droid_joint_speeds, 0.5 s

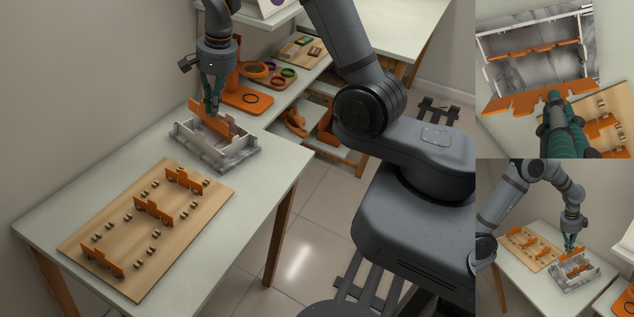R joints -5 15 35 99 -14 50 49, 611 -61 958, 6 -2 -100, -95 -31 -5, 8. Torso joints 795. Camera 139 644 1535, 36 -66 -66, -85 -53 7

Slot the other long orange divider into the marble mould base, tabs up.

[0.02, 0.02, 0.05, 0.00, 0.03, -0.08, -0.01, 1.00, 0.000]
